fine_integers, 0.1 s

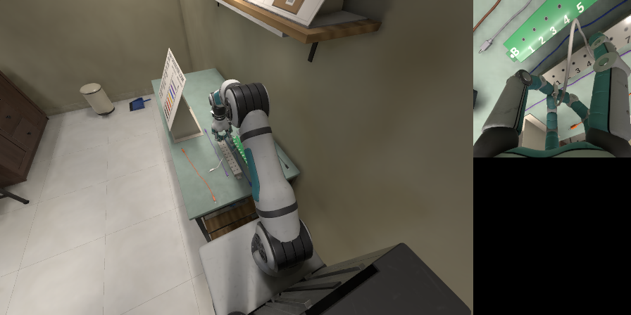R 688 -75 72, -3 -2 -100, 2 100 -2, 3, tips 0 -10 133, 89 -29 145, 8 10 133, -4 5 130, -89 -29 145. Base. Head -25 51. Camera 12 154 780, 57 -27 -78, -42 -91 0
68825,-7493,7222,-262,-31101,264,331,0,-1032,13288,8910,-2864,14470,755,980,13335,-380,499,13014,-8901,-2879,14503,0,0,0,-4384,8934

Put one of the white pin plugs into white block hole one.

68744,-7820,6232,-265,-31133,454,0,0,-526,12956,8879,-2843,14485,180,116,12612,-158,454,12902,-8965,-2920,14453,1,-1,-3,-4382,8934
